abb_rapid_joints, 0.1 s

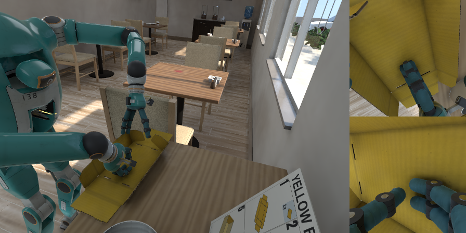R joints 70 42 -76 79 -75 44 -51, 508 -25 23, 4 61 -79, -3 -79 -61, 4, tips 0 -11 146, 12 10 147, -12 10 147. L joints 85 53 -82 99 -91 49 34, 504 56 113, 17 -42 -89, 85 -40 36, 126, tips 0 75 146, 12 -74 147, -12 -74 147. Torso joints 480. Base. Camera 818 -531 553, -24 84 -48, 95 30 6
T_ROB_R: MoveAbsJ [70.3,42.5,-75.9,79.2,-75.1,44.2,-51.4], vmax, fine, tool0;
T_ROB_R: g_MoveTo 4.1;
T_ROB_R: Set_thumb [0.0,-11.2,145.6];
T_ROB_R: Set_index [11.5,10.1,146.6];
T_ROB_R: Set_middle [-11.5,9.9,146.6];
T_ROB_L: MoveAbsJ [84.5,52.9,-81.9,98.6,-91.3,49.0,34.1], vmax, fine, tool0;
T_ROB_L: g_MoveTo 126.1;
T_ROB_L: Set_thumb [0.0,75.3,145.7];
T_ROB_L: Set_index [11.5,-73.9,146.7];
T_ROB_L: Set_middle [-11.5,-74.1,146.9];
Set_torso [479.9];
Set_base [0.0,0.0,0.0];

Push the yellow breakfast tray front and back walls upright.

T_ROB_R: MoveAbsJ [69.7,42.0,-76.3,78.7,-75.4,43.9,-51.7], vmax, fine, tool0;
T_ROB_R: g_MoveTo 18.0;
T_ROB_R: Set_thumb [0.0,-11.5,146.0];
T_ROB_R: Set_index [11.5,22.3,149.8];
T_ROB_R: Set_middle [-11.5,25.8,150.6];
T_ROB_L: MoveAbsJ [85.6,52.1,-82.3,99.1,-92.8,50.7,45.7], vmax, fine, tool0;
T_ROB_L: Set_index [11.5,-73.4,146.3];
T_ROB_L: Set_middle [-11.5,-74.0,147.1];
Set_torso [479.0];
Set_base [0.1,0.0,0.0];
